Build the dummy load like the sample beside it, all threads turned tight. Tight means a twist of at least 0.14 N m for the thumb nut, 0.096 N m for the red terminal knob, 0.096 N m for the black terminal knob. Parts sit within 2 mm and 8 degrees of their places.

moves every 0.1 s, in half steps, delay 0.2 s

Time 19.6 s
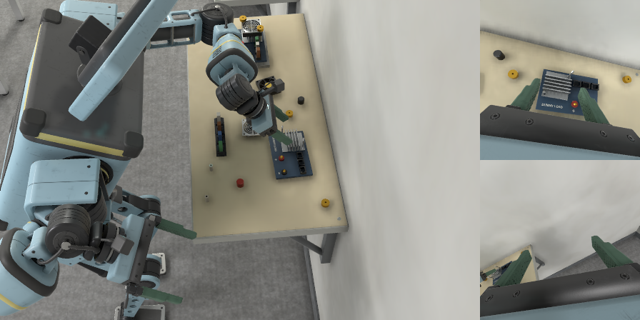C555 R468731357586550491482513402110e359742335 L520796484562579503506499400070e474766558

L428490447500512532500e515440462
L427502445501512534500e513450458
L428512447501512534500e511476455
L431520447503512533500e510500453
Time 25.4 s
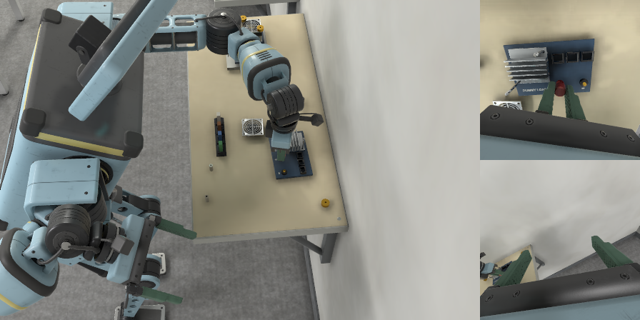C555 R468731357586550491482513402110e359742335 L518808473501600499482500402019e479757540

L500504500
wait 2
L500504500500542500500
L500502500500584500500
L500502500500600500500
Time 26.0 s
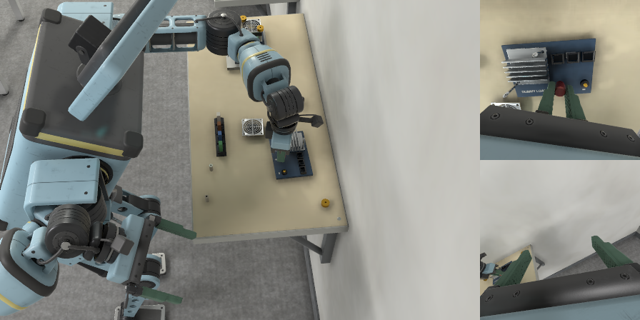C555 R468731357586550491482513402110e359742335 L518809473501600500482500402019e479758540

L500502500500602500500
L500502500500600500500
L500502500500600500500
L500502500500602500500
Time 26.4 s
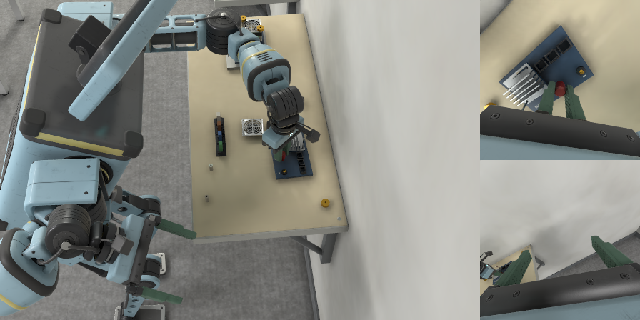C555 R468731357586550491482513402110e359742335 L518809473501600500424500436019e479757540

L500502500500602500500
L500502500500600500500
L500502500498600501500
L500502500498600501500
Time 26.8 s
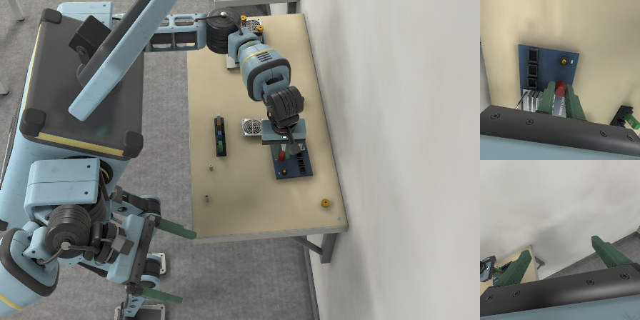C555 R468731357586550491482513402110e359742335 L518809473501600500400501506019e479756540

L500502500500600500500
L500502500500602500500
L500502500500602500500
L500502500500600500500
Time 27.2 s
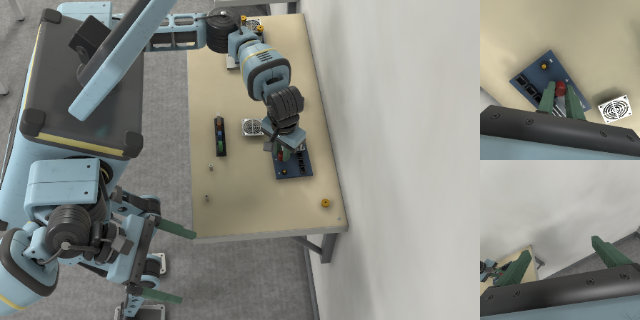C555 R468731357586550491482513402110e359742335 L518809473501600500431501573019e479756540

L500502500500600500500
L500502500500600500500
L500502500500602500500
L500502500500600500500
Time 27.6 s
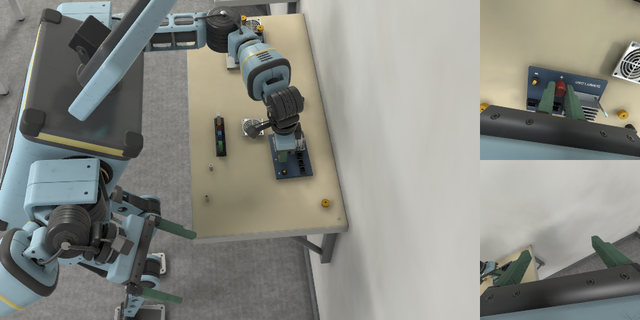C555 R468731357586550491482513402110e359742335 L518809473501600500501500600019e479755540

L500502500498592501500
L500502500498558501500
L500502500500520500500
hold
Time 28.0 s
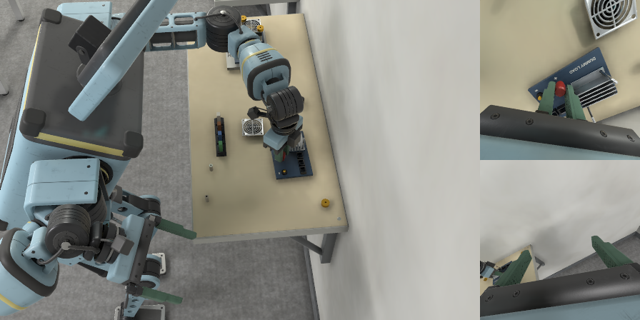C555 R468731357586550491482513402110e359742335 L518809473501600500568499573019e480755540

L500502500500500500500
L500502500500500500510
L500502500500500500506
hold
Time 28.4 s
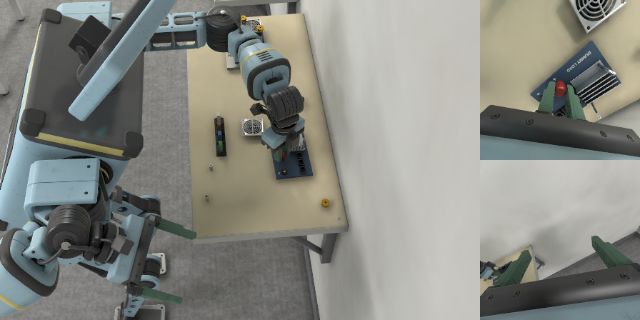C555 R468731357586550491482513402110e359742335 L518810473501600500575499566024e480755540

hold
L500500500500492500500
L500498500500452500500
L500498500500412500500
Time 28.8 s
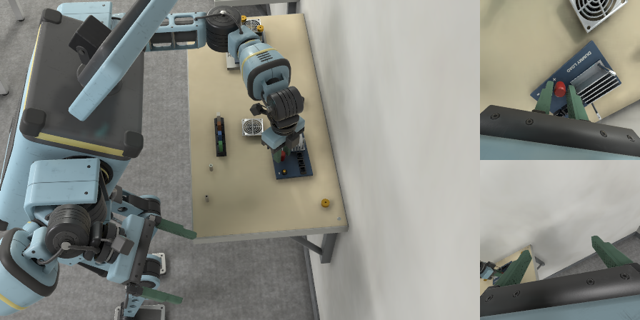C555 R468731357586550491482513402110e359742335 L518810473501600500574499567025e479755540

L498498501500394500500
L498500501500390500500e499496503
L500500500500390500500
L502500499500390500500
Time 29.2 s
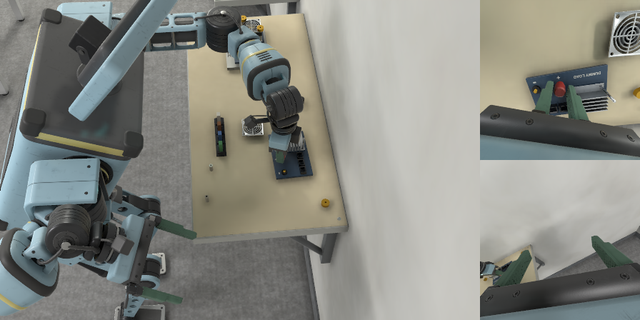C555 R468731357586550491482513402110e359742335 L518810473501600500508500600025e479755541

L500500500500390500500
L500500500500390500500
L500500500500390500500
L500500500500390500500
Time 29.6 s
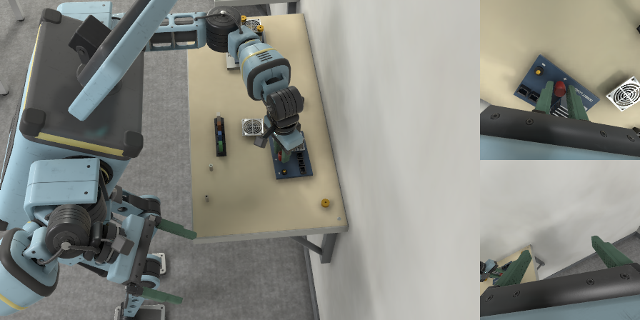C555 R468731357586550491482513402110e359742335 L518809473501600500439501579025e479755540

L500500500500390500500
L500500500500390500500
L500500500500390500500
L500500500500390500500
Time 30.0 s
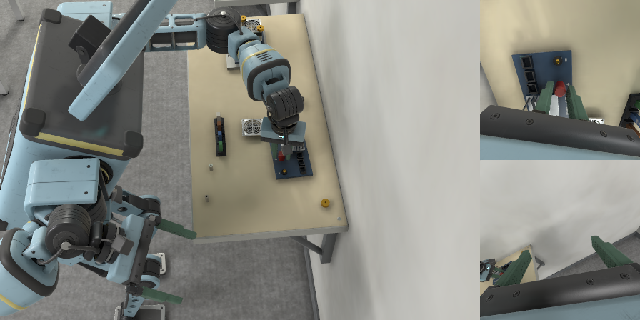C555 R468731357586550491482513402110e359742335 L518809473501600500400501508025e479756540

L500500500500390500500
L500500500500390500500
L500500500500390500500
L500500500500390500500
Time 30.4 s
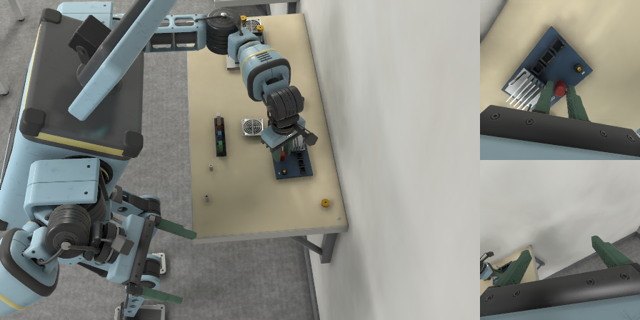C555 R468731357586550491482513402110e359742335 L518809473501600500427500431025e479757540

L500500500500390500500e500498500
L500500500500390500500
L500500500501390502500
L500502500501398502500
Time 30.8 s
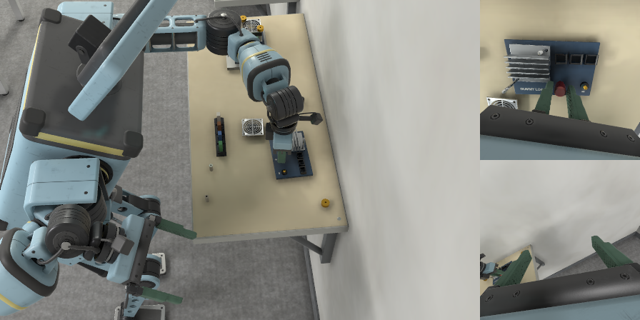C555 R468731357586550491482513402110e359741335 L518809473501600499503499400025e479758540

L500500500502436499500
hold
L500498500500496500500
L500500500500500500475
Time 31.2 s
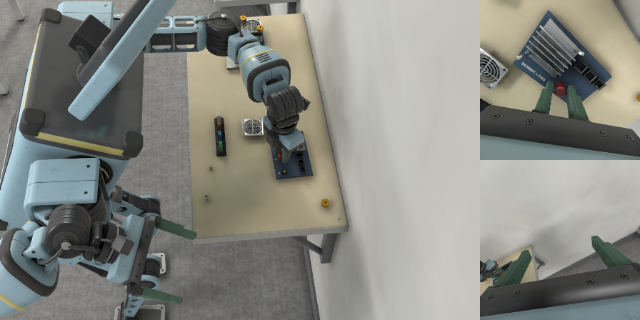C555 R468731357586550491482513402110e359741335 L518810473501600500558499419025e479759540

L500500500
hold
hold
hold
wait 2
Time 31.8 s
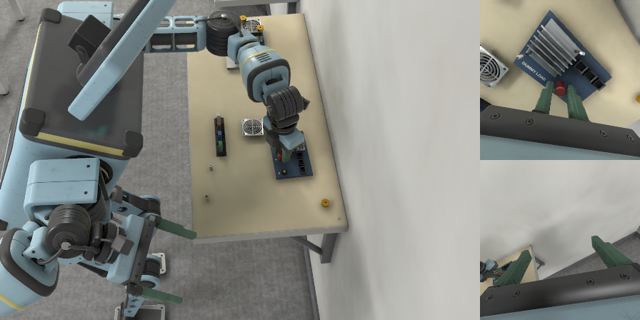C555 R468731357586550491482513402110e359741335 L518809473501600500559499419025e479759540

hold
L500500500500508500500
L500500500498546501500
L500500500498588501500
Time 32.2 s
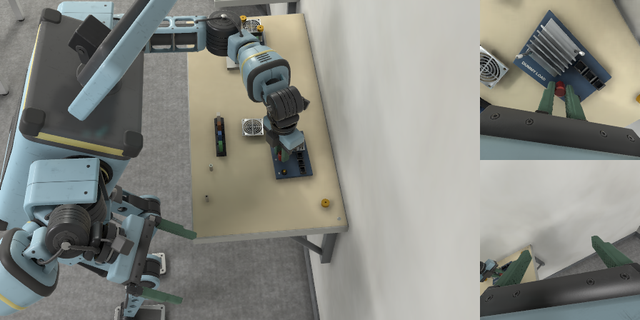C555 R468731357586550491482513402110e359741335 L518809473501600500558499418019e479759540

L500500500500606500500
L500500500500610500500
L500500500500610500500
L500500500499610498500
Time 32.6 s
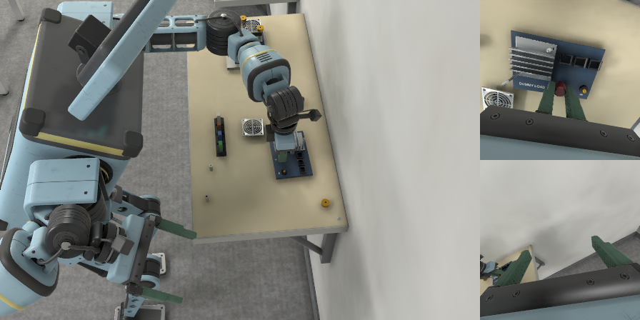C555 R468731357586550491482513402110e359741335 L518809473501600500497500400019e479758540

L500500500498610501500
L500500500500610500500
L500500500500610500500
L500500500498610501500
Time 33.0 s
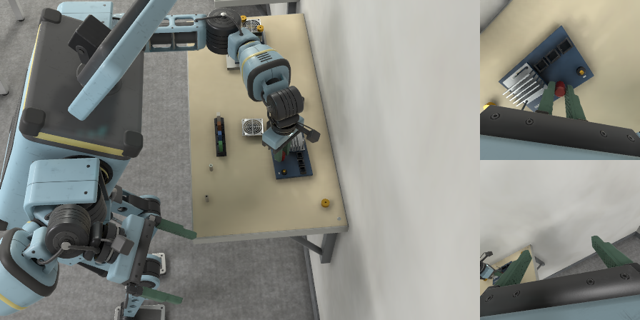C555 R468731357586550491482513402110e359741335 L518809473501600500424501436019e479757540

L500500500498610501500
L500500500500610500500
L500500500500610500500
L500500500500610500500
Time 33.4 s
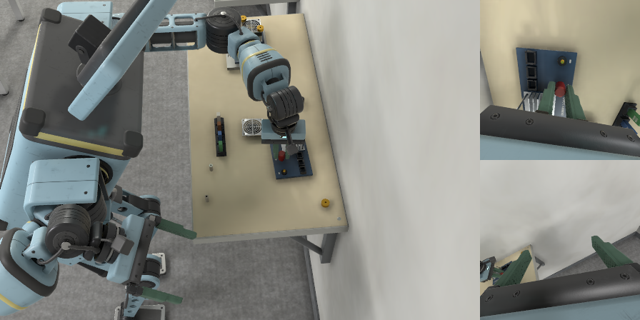C555 R468731357586550491482513402110e359741335 L518810473501600500401501514019e479756540

L500500500500610500500
L500500500500610500500
L500500500500610500500
L500500500500610500500
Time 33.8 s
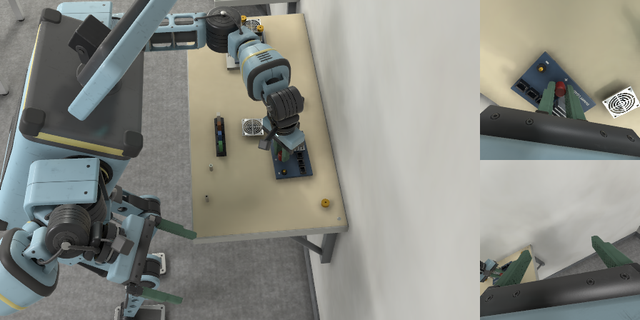C555 R468731357586550491482513402110e359741335 L518810473501600500444501583019e479756540

L500500500500610500500
L500500500498612501500
L500500500498612501500
L500500500500602500500
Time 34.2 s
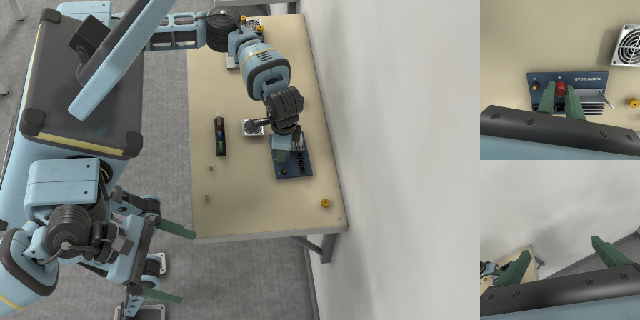C555 R468731357586550491482513402110e359741335 L518810473501600500524500597019e479755540

L500500500500562500500
L500500500500522500500
hold
hold
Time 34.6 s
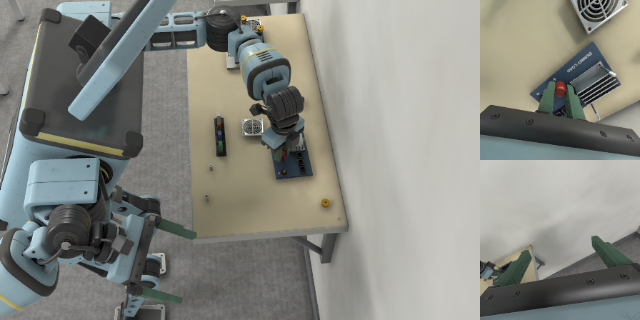C555 R468731357586550491482513402110e359741335 L518810473501600500574500567019e479755540

L500500500500500500510
L500500500500500500506
hold
hold
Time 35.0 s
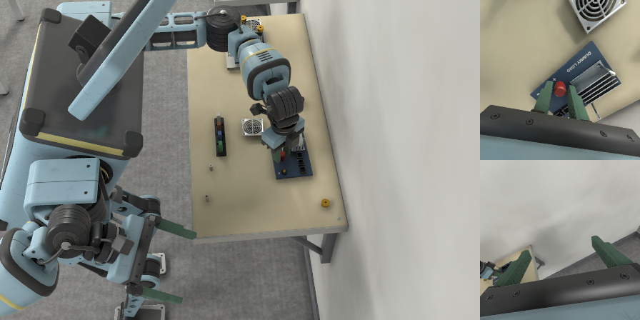C555 R468731357586550491482513402110e359741335 L518810473501600500575499566029e479755540

L500500500500492500500
L500500500500454500500
L500500500500412500500
L500500500500394500500
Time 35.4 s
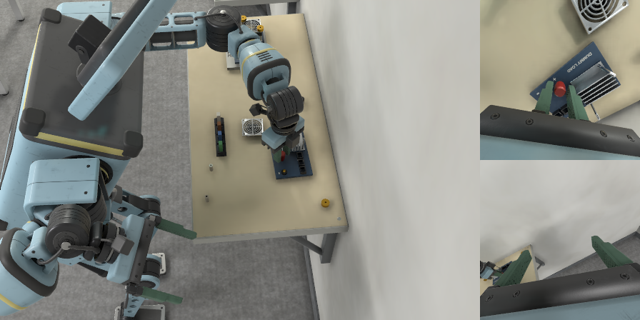C555 R468731357586550491482513402110e359741335 L518810473501600500570499572025e479755540

L500500500500390500500
L500500500500390500500e499496503
L500500500500390500500
L500500500500390500500
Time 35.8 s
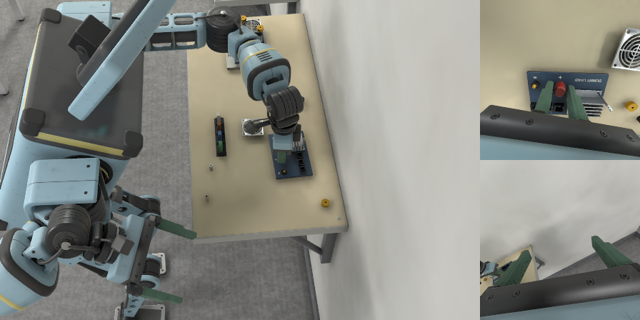C555 R468731357586550491482513402110e359741335 L518810473501600500497500600025e479756540

L500500500500390500500
L500500500500390500500
L500500500500390500500
L500500500500390500500
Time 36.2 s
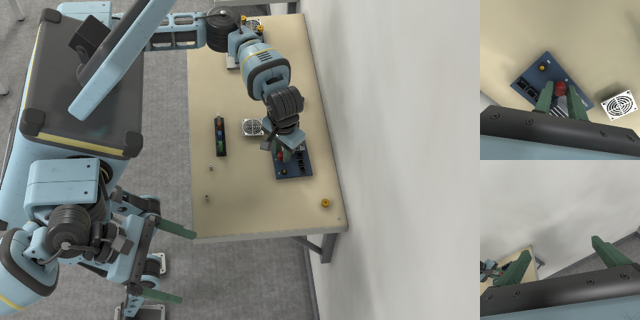C555 R468731357586550491482513402110e359742335 L518810473501600500424501565025e479755540

L500500500500390500500
L500500500500390500500
L500500500500390500500
L500500500500390500500
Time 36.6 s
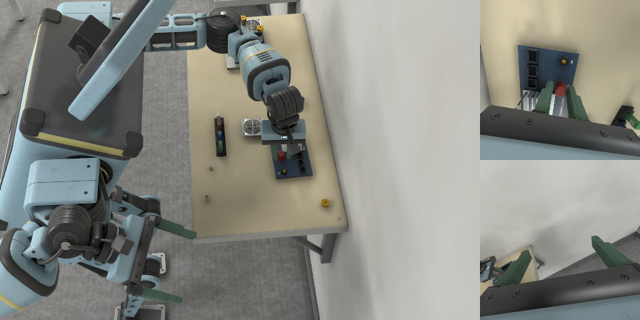C555 R468731357586550491482513402110e359741335 L518810473501600500401501487025e479756540

L500500500500390500500
L500500500500390500500
L500500500500390500500
L500500500501390502500
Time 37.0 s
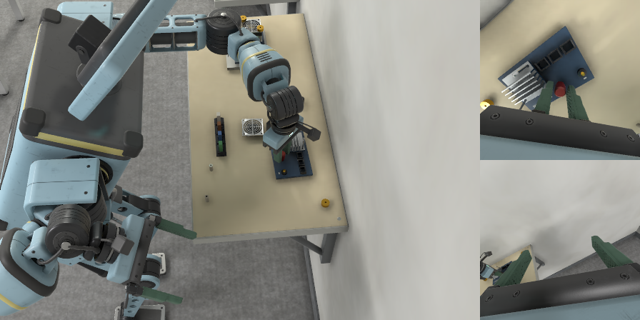C555 R468731357586550491482513402110e359742335 L518810473501600499443500418025e479757540

L500500500501390502500
L500500500502390499500e500498500
L500500500502398499500
L500500500500436500500
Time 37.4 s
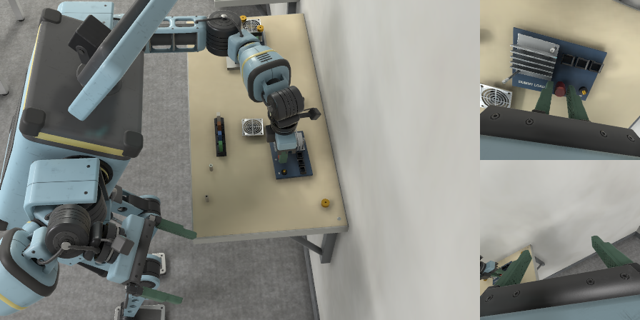C555 R468731357586550491482513402110e359742335 L518810473500600500523499403025e479759540

hold
L500500500500496500500
L500500500500500500475
hold
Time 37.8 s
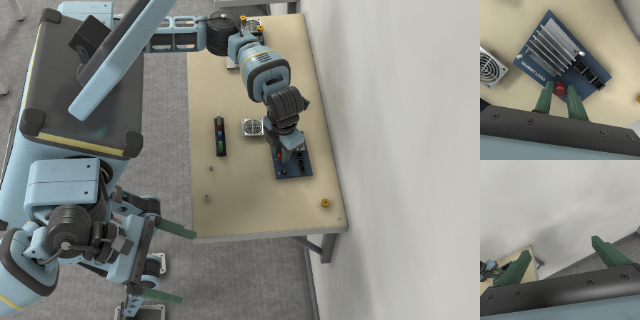C555 R468731357586550491482513402110e359742335 L518810473501600500558499419025e479759540

hold
hold
L500500500500508500500
L500500500500546500500
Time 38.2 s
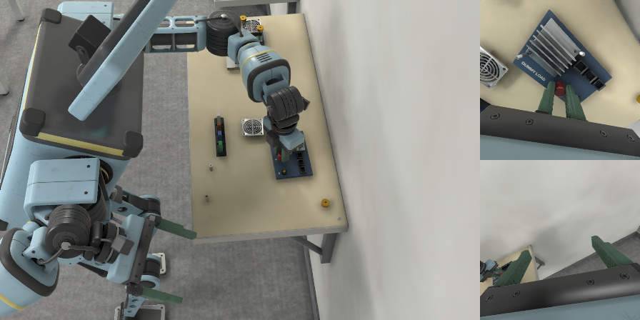C555 R468731357586550491482513402110e359742335 L518810473501600500559499419019e479759540

L500500500500588500500
L500500500500606500500
L500500500500610500500
L500500500498610501500
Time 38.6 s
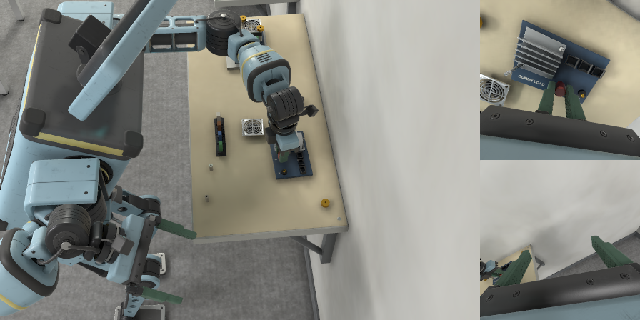C555 R468731357586550491482513402110e359742335 L518810473501600500507500400019e479758540

L500500500498610501500
L500500500500610500500
L500500500500610500500
L500500500498610501500
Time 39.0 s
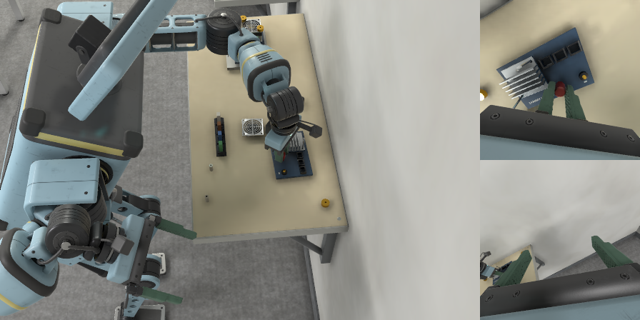C555 R468731357586550491482513402110e359742335 L518810473501600500439501421019e479757540

L500500500498610501500
L500500500498610501500
L500500500500610500500
L500500500500610500500
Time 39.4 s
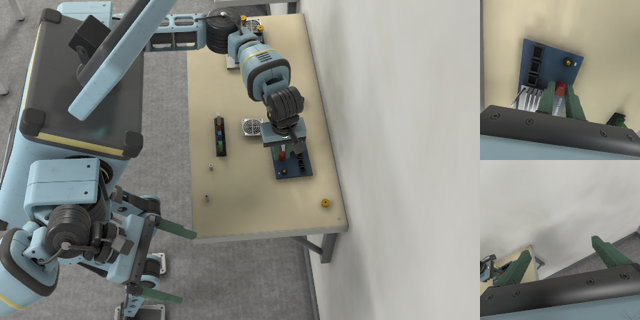C555 R468731357586550491482513402110e359742335 L518810473501600500400501493019e479757540

L500500500500610500500
L500500500500610500500
L500500500500610500500
L500500500500610500500
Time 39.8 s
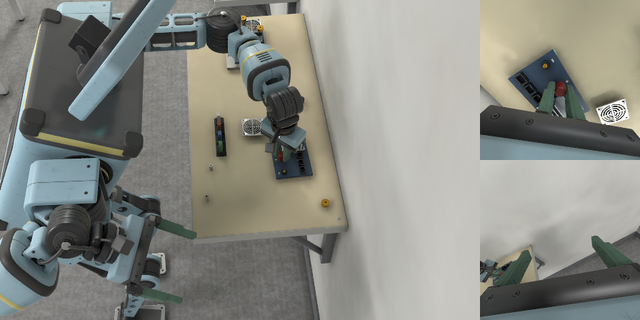C555 R468731357586550491482513402110e359742335 L518810473501600500428501569019e479756540

L500500500500612500500
L500500500500612500500
L500500500500610500500
L500500500500610500500
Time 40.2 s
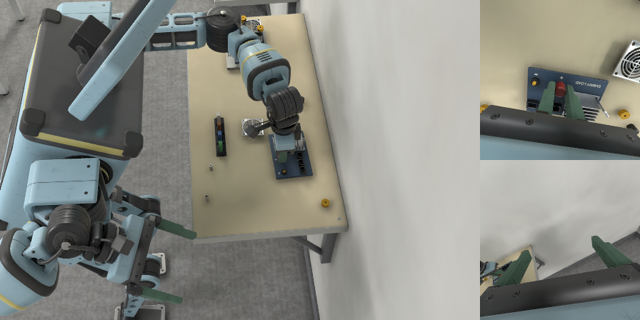C555 R468731357586550491482513402110e359742335 L518810473501600500504500600019e479755540

L500500500500602500500
L500500500500564500500
hold
hold
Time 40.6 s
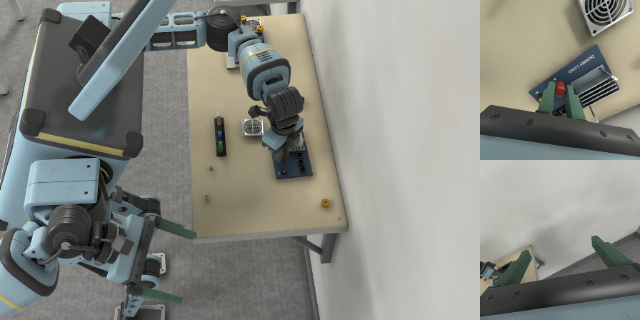C555 R468731357586550491482513402110e359742335 L518810473501600500572499570019e479755540

hold
L500500500500500500510
L500500500500500500506
hold
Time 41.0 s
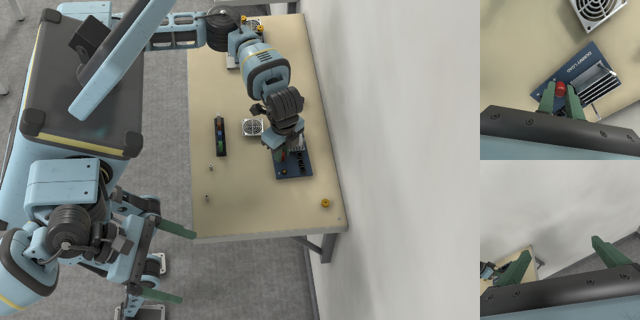C555 R468731357586550491482513402110e359742335 L518810473501600500574499567020e479755540

hold
L500500500500476500500
L500500500500430500500
L500500500500400500500
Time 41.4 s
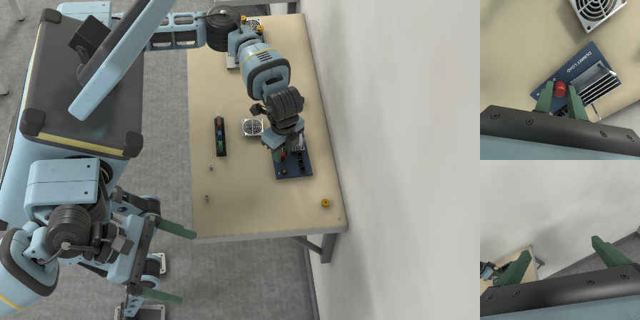C555 R468731357586550491482513402110e359742335 L518810473501600500573499568025e479755540

L500500500500392500500
L500500500500390500500e500496500
L500500500500390500500
L500500500500390500500
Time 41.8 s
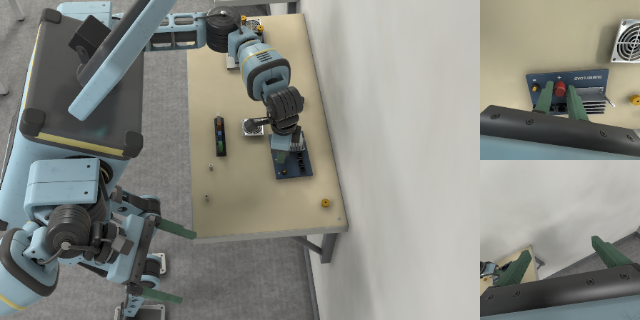C555 R468731357586550491482513402110e359742335 L518810473501600500508500600025e479756540

L500500500498390501500
L500500500500390500500
L500500500500390500500
L499500498500390500500
